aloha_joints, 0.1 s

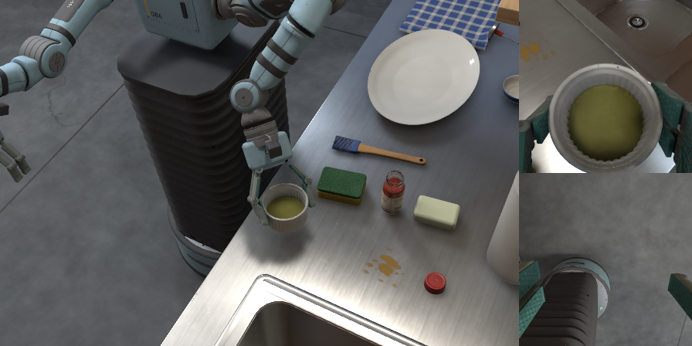R joints 69 0 46 0 -115 0, 553 -212 16, 0 0 -100, 0 -100 0, 120. L joints -25 130 122 -125 57 119, 420 481 91, 45 54 -71, 76 -65 0, 87. Torso joints 289. Camera 984 843 1027, -51 -38 -77, -49 87 -10
[-0.439, 2.277, 2.126, -2.174, 0.995, 2.071, 0.72, 1.213, 0.000, 0.796, 0.000, -2.009, 0.001, 1.00, 0.289]

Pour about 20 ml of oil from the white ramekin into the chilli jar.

[-0.505, 2.191, 2.143, -2.363, 0.961, 2.071, 0.63, 1.212, 0.001, 0.796, 0.001, -2.009, 0.000, 1.00, 0.289]
